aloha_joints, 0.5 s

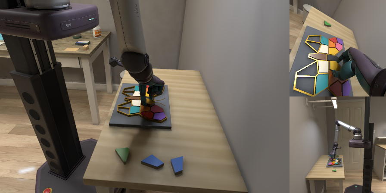R joints 20 67 9 109 -108 -30 12, 406 48 46, -1 0 -100, 14 99 0, 17, tips 15 24 124, 15 67 125, 7 45 63, -10 42 56, -22 42 51. Torso joints 847. Base. Camera 614 -515 444, -31 78 -54, 93 38 2
[0.344, 1.171, 0.161, 1.899, -1.882, -0.519, 0.202, 0.18, 0.015, 0.024, 0.124, 0.015, 0.067, 0.125, 0.007, 0.045, 0.063, -0.010, 0.042, 0.056, -0.022, 0.042, 0.051, 0.847, 0.000, 0.000, 0.000]

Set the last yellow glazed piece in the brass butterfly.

[0.344, 1.178, 0.163, 1.895, -1.877, -0.515, 0.196, 0.03, 0.015, 0.028, 0.124, 0.015, 0.062, 0.125, 0.007, 0.045, 0.063, -0.011, 0.042, 0.056, -0.021, 0.042, 0.051, 0.847, 0.000, 0.000, 0.000]
